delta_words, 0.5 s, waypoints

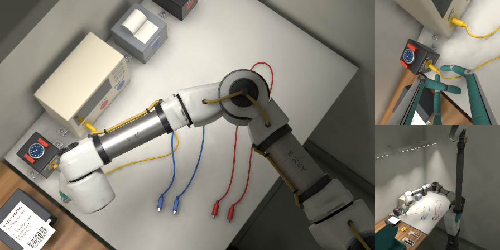R -311 1373 281, -40 87 31, 69 50 -53, 44, tips 0 54 154, 14 8 200, -14 7 200. Base. Camera 2263, 0 96 28, 100 0 0

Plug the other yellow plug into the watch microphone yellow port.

R near 1 tipaway 0 close 23t500499500i491495500m508496500 B500500500
